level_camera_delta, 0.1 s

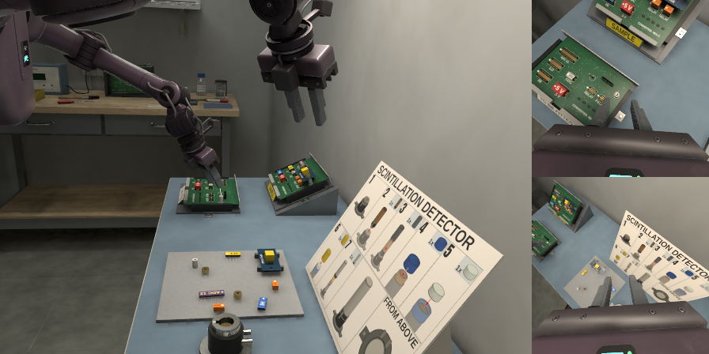R 78 129 715, 30 87 40, 80 0 -60, 31. L -131 418 1193, 39 87 31, 63 0 -78, 37. Base. Camera 1321, 1 32 95, 100 -4 0

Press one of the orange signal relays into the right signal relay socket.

R500500500500500500500 L507499462500518500500 B500500500
